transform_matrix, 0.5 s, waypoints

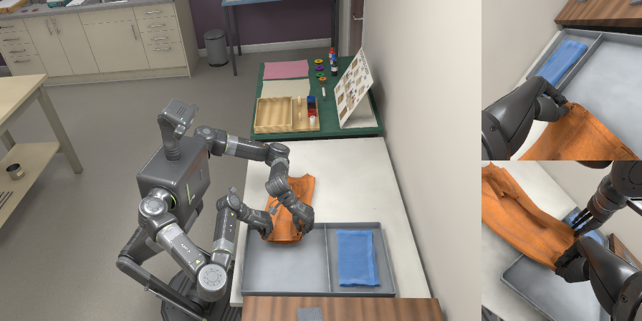R 363 -16 84, 4 3 -100, 90 42 5, 0, tips 14 38 125, 21 50 126, 3 51 125, -12 47 122, -28 49 109. L 512 23 83, -4 1 -100, -100 8 4, 0, tips 15 -39 125, 22 -52 126, 8 -51 127, -13 -47 122, -28 -49 109. Base. Camera 804 -1028 1305, -34 71 -61, 93 34 -13
right matrix: -0.426 0.904 0.042 0.363 0.905 0.425 0.027 -0.016 0.006 0.050 -0.999 0.084; gripper: 0.000; thumb: 0.014 0.038 0.125; index: 0.021 0.050 0.126; middle: 0.003 0.051 0.125; ring: -0.012 0.047 0.122; little: -0.028 0.049 0.109
left matrix: -0.080 -0.996 -0.040 0.512 -0.997 0.080 0.009 0.023 -0.006 0.041 -0.999 0.083; gripper: 0.000; thumb: 0.015 -0.039 0.125; index: 0.022 -0.052 0.126; middle: 0.008 -0.051 0.127; ring: -0.013 -0.047 0.122; little: -0.028 -0.049 0.109
base: 0.000 0.000 0.000

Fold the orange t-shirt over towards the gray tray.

right matrix: -0.425 0.904 0.042 0.364 0.905 0.425 0.024 -0.021 0.004 0.048 -0.999 0.082; thumb: 0.020 0.075 0.106; index: 0.019 0.028 0.115; middle: 0.005 0.041 0.120; ring: -0.012 0.046 0.122; little: -0.028 0.050 0.109
left matrix: -0.080 -0.996 -0.039 0.513 -0.997 0.080 0.006 0.018 -0.003 0.039 -0.999 0.081; thumb: 0.020 -0.076 0.106; index: 0.019 -0.029 0.115; middle: 0.005 -0.039 0.120; ring: -0.013 -0.048 0.122
